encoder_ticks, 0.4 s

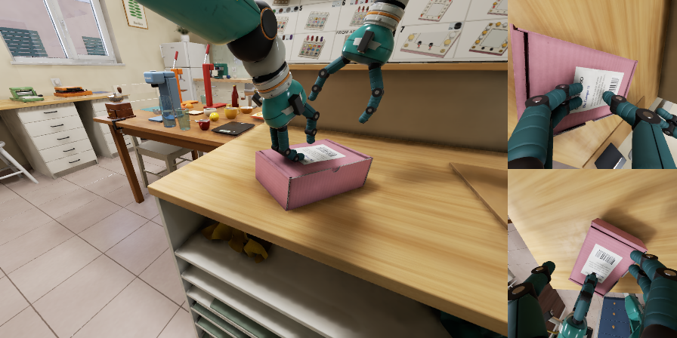R joints 90 65 -80 65 -69 74 -22, 595 -312 995, 14 25 -96, -76 -60 -26, 110, tips 0 -65 146, 12 62 147, -12 63 147. L joints 103 9 -99 52 -61 37 -16, 552 -212 920, 20 -53 -82, 28 -77 57, 29, tips 0 24 146, 12 -22 146, -12 -22 146. Torso joints 484. Base. Head -13 28. Camera 196 -20 1068, 86 -20 -47, -23 -97 0
3073,2782,1137,2791,1264,2892,1803,110,0,-65,146,12,62,147,-12,63,147,3221,2148,918,2635,1350,2467,1867,29,0,24,146,12,-22,146,-12,-22,146,484,0,0,2048,1899,2366

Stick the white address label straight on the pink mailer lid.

3138,2663,1031,2739,1167,2865,2176,110,0,-64,146,12,63,147,-12,63,147,3216,2146,916,2634,1349,2463,1867,39,0,24,146,12,-38,148,-12,-26,147,483,0,0,2048,1900,2366
